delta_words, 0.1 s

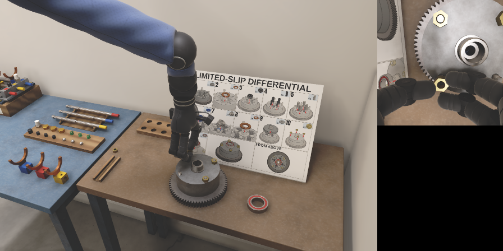R -36 637 765, 0 100 0, -44 0 -90, 6, tips 0 -17 159, 15 16 160, -15 8 159. Base. Camera 1524, -3 57 82, 100 6 0

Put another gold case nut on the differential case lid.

R right 1 down 5 close 6t500503499i500495498m500500500 B500500500
